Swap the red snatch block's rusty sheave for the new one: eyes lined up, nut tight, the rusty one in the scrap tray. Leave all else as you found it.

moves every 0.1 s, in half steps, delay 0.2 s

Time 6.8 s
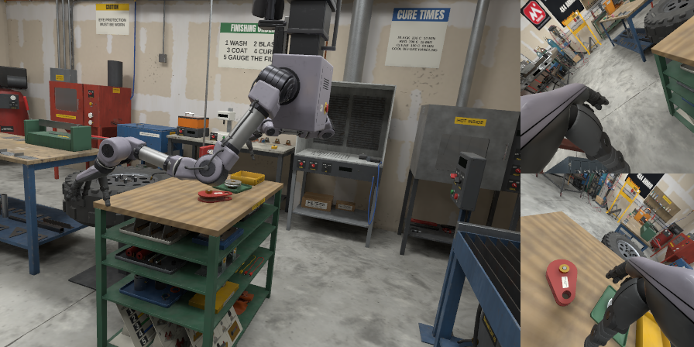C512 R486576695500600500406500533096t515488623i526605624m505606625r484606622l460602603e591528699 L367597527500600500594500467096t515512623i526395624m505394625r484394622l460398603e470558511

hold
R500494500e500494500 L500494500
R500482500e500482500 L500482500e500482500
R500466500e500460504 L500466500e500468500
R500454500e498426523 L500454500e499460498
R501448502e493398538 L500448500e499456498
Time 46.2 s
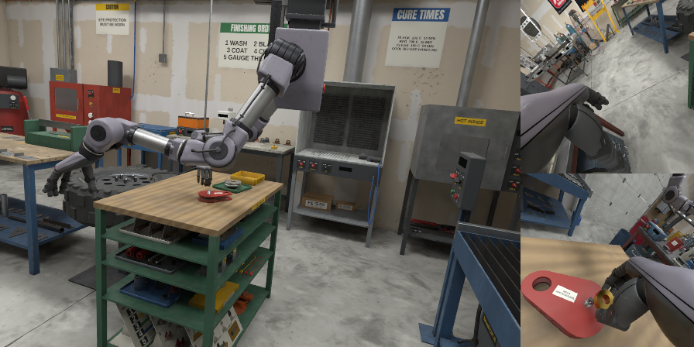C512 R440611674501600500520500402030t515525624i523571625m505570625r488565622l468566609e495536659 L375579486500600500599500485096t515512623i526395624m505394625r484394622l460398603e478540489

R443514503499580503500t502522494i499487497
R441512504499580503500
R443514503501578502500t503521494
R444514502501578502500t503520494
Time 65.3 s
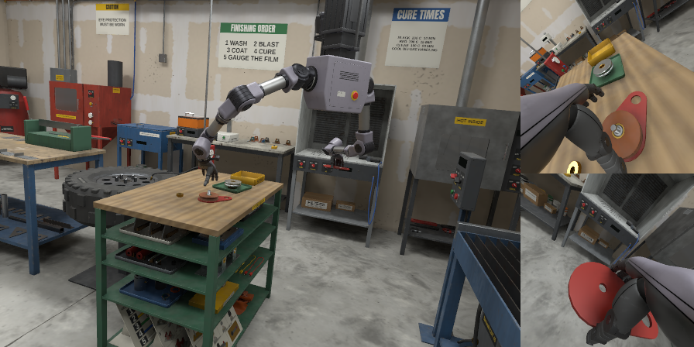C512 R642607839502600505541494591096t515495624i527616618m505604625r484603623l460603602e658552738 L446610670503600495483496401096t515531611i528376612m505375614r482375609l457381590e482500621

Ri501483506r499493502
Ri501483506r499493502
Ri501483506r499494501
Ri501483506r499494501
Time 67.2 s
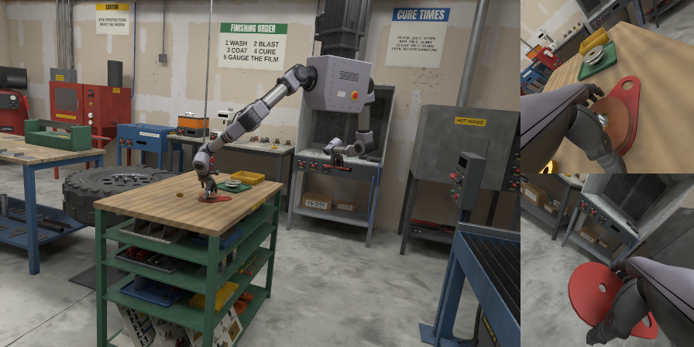C512 R642608839502600505541494591096t515495624i527616618m505604625r484603623l460603602e658552738 L446628670502600495483495401096t515531611i528376612m505375614r482375609l457381590e492522630

Ri501483506r499493502 Lt500489506i499511507m500511507r501510507l502509508
Ri501483506r499493502 Lt500491504i499511507m500511507r501511507l502510508
Ri501483506r499494501 Li500502502m500503502r501511507l502510507
Ri501483506r499494501 Lt500497501i500497498m500497498r501511505l502509506
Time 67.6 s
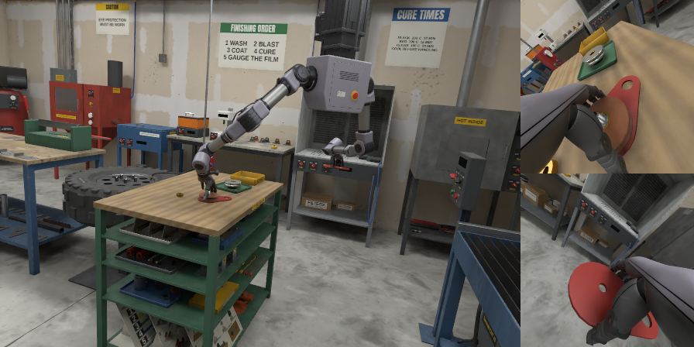C512 R642607839502600505541494591096t515495624i527616618m505604625r484603623l460603602e658552738 L446628671502600495483496401096t515521618i527385619m505385621r483384616l458390597e492522630

Ri502483506r499494501 Lt500496502r501511502l502509505
Ri502483506r499493502 Lt500495503r500500499l502508504
Ri502483506r499493502 Li500499499r500499500l502507503
Ri502483506r499493502 Lt500494502r500498500l501507503
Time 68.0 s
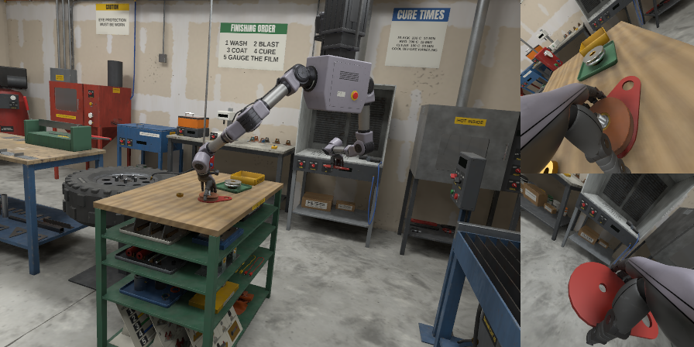C512 R642607840502600505541494591096t515495624i527616618m505604625r484603623l460603602e658552738 L446628671502600495483496402096t515516621i527383618m505384620r484393620l461402605e492522630

Ri502483506r499493501 Lt500492502r500498500l501506503
Ri502483506r499493501 Lt500490502l502508502
Ri502483506r499494501 Lt500493501l501504501
Ri502483506r499493502 Lt500497500
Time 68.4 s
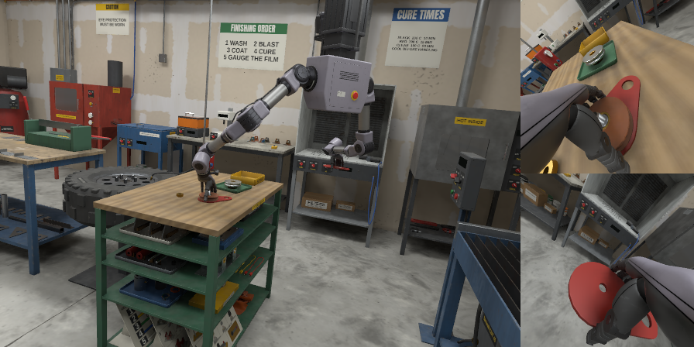C512 R642607839502600505541494591096t515495624i527616618m505604625r484603623l460603602e658552738 L446628671502600495483495401096t515508624i527382617m505383620r483389620l463409608e492522630

Ri502483506r499493502 L502502499
Ri502483506r499493502
Ri502483506r499493501 Lt500497500
Ri502483506r499493501 Lt500493500
